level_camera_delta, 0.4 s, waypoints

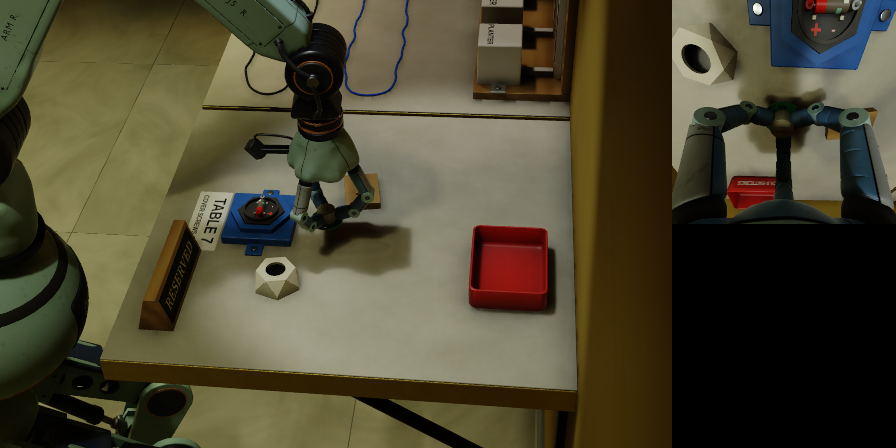R -72 991 1185, -1 100 0, 59 0 81, 20, tips 0 -20 132, 14 8 132, -15 8 132. Base. Camera 1037, -4 65 76, 100 6 0

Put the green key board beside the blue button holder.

R512536494499500499485t500504498i494497496m506497496 B500500500
